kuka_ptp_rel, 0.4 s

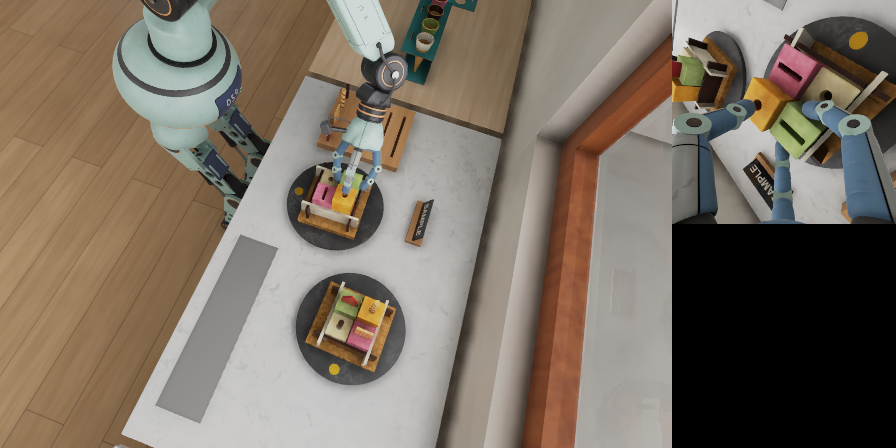R joints 6 33 103 -55 46 -54, 482 -208 933, 1 -61 -79, -1 79 -61, 55, tips 0 -42 147, 29 14 149, -29 14 149. Torso joints 281. Base. Camera 556 -676 1734, -8 40 -91, 94 34 7

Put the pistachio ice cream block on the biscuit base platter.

GRIP(66.9)
SET_thumb({thumb_x 0.0, thumb_y -6.9, thumb_z 0.0})
SET_index({index_x 16.0, index_y 6.5, index_z 0.5})
SET_middle({middle_x -16.0, middle_y 6.2, middle_z 0.4})
